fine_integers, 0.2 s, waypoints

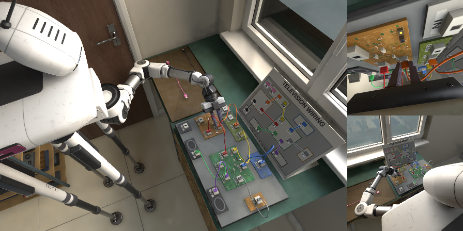R 693 -121 67, -2 -72 -69, 100 -2 -1, 20. Base. Camera 377 -591 1006, 11 54 -83, 93 -36 -11
69335,-12057,6699,17655,17390,-7560,1986,0,0,0

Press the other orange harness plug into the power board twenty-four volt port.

69362,-11972,6611,17689,17564,-7457,3286,-1,1,0
